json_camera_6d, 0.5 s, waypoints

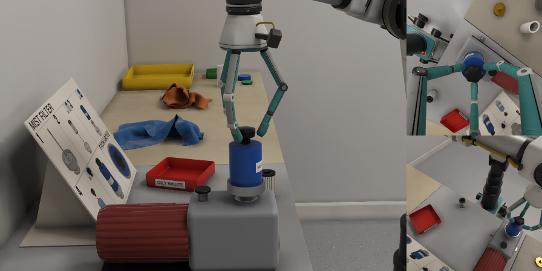R 73 -8 1077, 3 96 29, -100 4 -3, 40, tips 0 -27 199, 24 13 199, -22 13 199. Camera 577, -3 -95 -30
{"arm": {"position": [0.073, -0.008, 1.077], "rotation": [0.039, 0.292, -0.956, -0.999, 0.038, -0.029], "gripper": 0.040, "thumb": [0.000, -0.027, 0.199], "index": [0.024, 0.013, 0.199], "middle": [-0.022, 0.013, 0.199]}}

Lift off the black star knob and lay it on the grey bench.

{"arm": {"position": [0.073, -0.006, 1.077], "rotation": [-0.905, 0.155, -0.396, -0.424, -0.257, 0.868], "gripper": 0.043, "thumb": [0.000, -0.028, 0.199], "index": [0.024, 0.013, 0.199], "middle": [-0.023, 0.013, 0.199]}}
